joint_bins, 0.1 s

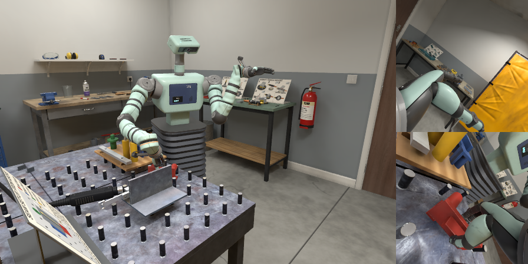R joints 50 42 -32 60 140 -137 -79, 488 -281 817, 7 12 -99, -84 55 0, 29, tips 13 18 104, 17 59 106, 3 60 105. L joints 61 -10 30 135 21 -107 97, 533 258 1266, 88 -46 -8, -47 -88 -5, 81, tips 13 10 103, 18 -89 104, 3 -89 105. Torso joints 248. Base. Camera 1524 -559 1313, -87 40 -28, 42 91 -1

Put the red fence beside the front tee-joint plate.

131 133 125 134 137 126 135 45 128 128 128 128 128 128 128 128 128 128 128 128 128 128 128 128 255 128 128 128 128 128 128 128 128 128 128 128 128 128
